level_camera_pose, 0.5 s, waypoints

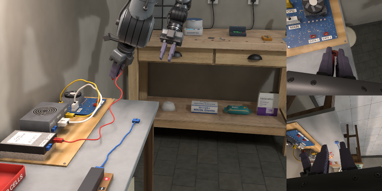R 98 377 1605, -30 81 -51, 94 16 -30, 27. L -118 422 1500, -37 88 30, 54 -7 84, 14. Base. Camera 562, 0 33 95, 100 0 0
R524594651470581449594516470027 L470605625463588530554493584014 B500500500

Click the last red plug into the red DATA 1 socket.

L461614628466594506518500598000
